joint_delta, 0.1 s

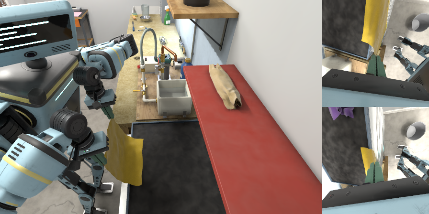R joints 116 68 -78 133 -81 95 -42, 359 -269 179, 21 7 -98, -92 -31 -22, 2. L joints 122 3 -83 111 97 -97 26, 324 -51 182, 23 4 -97, -96 -14 -23, 2. Torso joints 485. Base. Camera 590 -599 746, -6 74 -67, 100 9 0

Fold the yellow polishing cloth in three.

R501502502507510507506498 L495500506504510502511499 B500500500
